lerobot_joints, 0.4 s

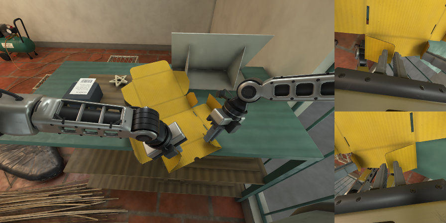R joints 87 66 -115 112 102 -52 25, 354 -220 876, -9 40 -91, 18 -90 -41, 15. L joints 78 13 -106 107 63 -53 114, 330 -91 877, 8 -40 -91, 18 -89 41, 15. Torso joints 458. Base. Head -12 49. Camera 116 -16 1328, 65 -14 -75, -21 -98 0
{"right_j1.pos": 86.7, "right_j2.pos": 65.5, "right_j3.pos": -115.2, "right_j4.pos": 111.8, "right_j5.pos": 101.6, "right_j6.pos": -52.0, "right_j7.pos": 24.9, "right_grip.pos": 14, "left_j1.pos": 77.8, "left_j2.pos": 12.8, "left_j3.pos": -106.4, "left_j4.pos": 107.5, "left_j5.pos": 62.6, "left_j6.pos": -53.5, "left_j7.pos": 114.3, "left_grip.pos": 13, "t1.pos": 457.7, "forward.pos": 0.0, "left.pos": 0.0, "turn_left.pos": 0.0, "pan.pos": -11.9, "tilt.pos": 48.6}

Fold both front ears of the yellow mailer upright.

{"right_j1.pos": 82.2, "right_j2.pos": 62.3, "right_j3.pos": -115.3, "right_j4.pos": 110.0, "right_j5.pos": 98.6, "right_j6.pos": -48.0, "right_j7.pos": 26.7, "right_grip.pos": 14, "left_j1.pos": 74.3, "left_j2.pos": 9.9, "left_j3.pos": -107.7, "left_j4.pos": 102.2, "left_j5.pos": 60.0, "left_j6.pos": -51.6, "left_j7.pos": 113.6, "left_grip.pos": 13, "t1.pos": 458.3, "forward.pos": 0.0, "left.pos": 0.0, "turn_left.pos": 0.0, "pan.pos": -11.9, "tilt.pos": 48.6}
